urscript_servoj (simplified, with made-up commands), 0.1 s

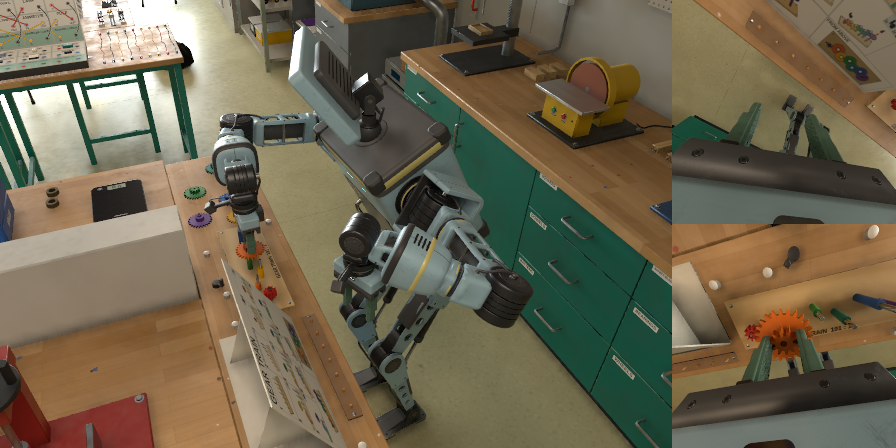R joints 125 10 -85 89 -82 96 -95, 477 16 152, 0 1 -100, -9 -100 -1, 33. L joints 146 83 -95 128 -72 107 -114, 345 384 195, 0 0 -100, 31 -95 0, 60. Torso joints 401. Base. Camera 777 1168 1131, -34 -71 -62, -90 44 -1
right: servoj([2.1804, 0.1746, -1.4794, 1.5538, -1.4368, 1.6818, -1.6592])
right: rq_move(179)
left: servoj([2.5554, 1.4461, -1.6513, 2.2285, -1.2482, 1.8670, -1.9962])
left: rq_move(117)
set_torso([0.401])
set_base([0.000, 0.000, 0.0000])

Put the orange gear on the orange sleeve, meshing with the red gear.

right: servoj([2.1282, 0.1055, -1.5155, 1.5092, -1.4911, 1.6313, -1.6775])
right: rq_move(205)
left: servoj([2.5536, 1.4454, -1.6528, 2.2297, -1.2486, 1.8645, -1.9951])
